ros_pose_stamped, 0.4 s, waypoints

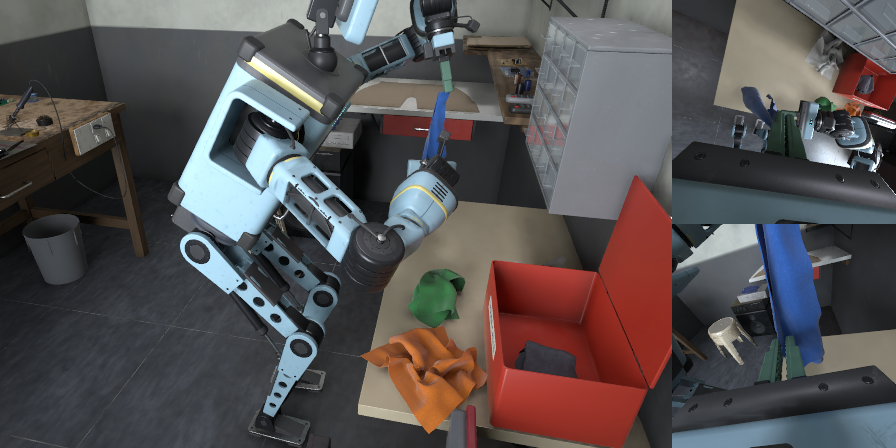R 393 61 180, -17 94 -29, 99 17 -2, 8. L 428 115 373, 26 -26 -93, 10 -95 29, 2. Base. Camera 430 -1146 672, -19 85 -49, 97 22 0
right_pose: {position: {x: 0.3933, y: 0.0610, z: 0.1803}, orientation: {x: -0.522, y: -0.612, z: -0.377, w: 0.459}}
right_gripper: {position: 0.0076}
left_pose: {position: {x: 0.4281, y: 0.1145, z: 0.3733}, orientation: {x: 0.980, y: 0.067, z: 0.122, w: 0.139}}
left_gripper: {position: 0.0017}
base: {forward: 0.0000, left: 0.0000, turn_left: 0.000}

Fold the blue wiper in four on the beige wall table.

right_pose: {position: {x: 0.3919, y: 0.0577, z: 0.1816}, orientation: {x: -0.527, y: -0.618, z: -0.371, w: 0.450}}
right_gripper: {position: 0.0000}
left_pose: {position: {x: 0.4268, y: 0.1162, z: 0.3724}, orientation: {x: 0.980, y: 0.086, z: 0.116, w: 0.138}}
left_gripper: {position: 0.0000}
base: {forward: -0.0002, left: 0.0000, turn_left: 0.000}
